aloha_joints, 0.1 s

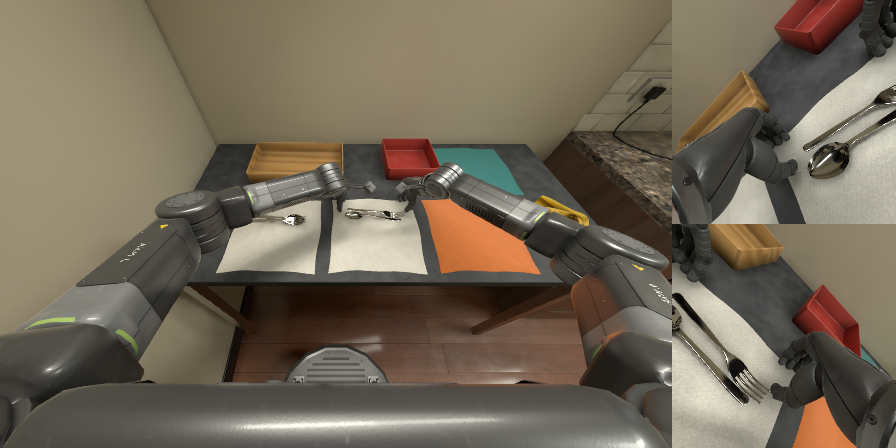R joints 60 42 -74 79 49 -49 35, 591 -237 18, 0 0 -100, 98 18 0, 32, tips 15 24 124, 21 70 125, 4 70 125, -12 71 122, -28 73 109. L joints 69 9 -88 65 39 -58 59, 593 -18 17, 0 0 -100, -99 17 0, 32, tips 15 -23 124, 21 -70 125, 4 -71 125, -12 -71 122, -28 -73 109. Torso joints 369. Base. Head 0 53. Camera 70 -2 593, 60 0 -80, 0 -100 0
[1.198, 0.160, -1.527, 1.142, 0.684, -1.009, 1.036, 0.33, 0.015, -0.023, 0.124, 0.021, -0.070, 0.125, 0.004, -0.071, 0.125, -0.012, -0.071, 0.122, -0.028, -0.073, 0.109, 1.052, 0.736, -1.293, 1.387, 0.859, -0.853, 0.603, 0.33, 0.015, 0.024, 0.124, 0.021, 0.070, 0.125, 0.004, 0.070, 0.125, -0.012, 0.071, 0.122, -0.028, 0.073, 0.109, 0.369, 0.000, 0.000, 0.000, 0.000, 0.918]

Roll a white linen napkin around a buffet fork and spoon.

[1.193, 0.158, -1.528, 1.136, 0.681, -1.004, 1.036, 0.34, 0.015, -0.023, 0.124, 0.021, -0.070, 0.125, 0.004, -0.071, 0.125, -0.012, -0.071, 0.122, -0.028, -0.073, 0.109, 1.048, 0.733, -1.293, 1.381, 0.856, -0.847, 0.603, 0.33, 0.015, 0.023, 0.124, 0.021, 0.070, 0.125, 0.004, 0.070, 0.125, -0.013, 0.071, 0.122, -0.027, 0.073, 0.109, 0.369, 0.000, 0.000, 0.000, 0.000, 0.917]
